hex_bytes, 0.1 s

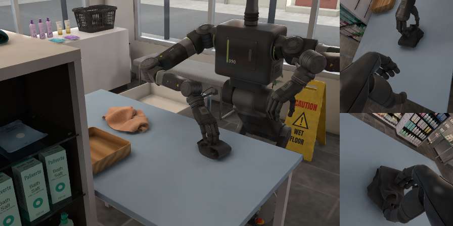R 164 715 1323, 7 99 -13, 44 -14 -89, 64, tips 15 7 124, 21 86 126, 4 86 125, -13 87 122, -28 89 109. L 417 567 1235, 14 99 2, 98 -14 11, 44, tips 15 -17 124, 21 -76 125, 4 -76 125, -13 -76 122, -27 -79 109. Base. Camera 1557, 0 41 91, 100 0 0

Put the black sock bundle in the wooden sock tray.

8057FA84380080080056B800800800800800800800800800800800800800800800800800800800800800897800800800800800800800800800800800800800800800800800800
